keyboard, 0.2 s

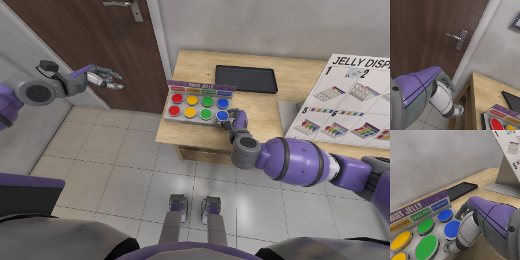R 118 461 284, -47 66 59, 78 0 63, 45, tips 14 5 124, 14 86 125, 7 44 73, -10 40 65. L -283 362 371, 76 61 22, 34 -8 -94, 22, tips 15 -21 124, 15 -73 125, 7 -43 74, -10 -41 66. Base. Head 3 65. Camera 504, 0 90 43, 100 0 0

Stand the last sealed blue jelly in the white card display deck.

R> r2 x2 thumb 1 3 0 index 1 0 0
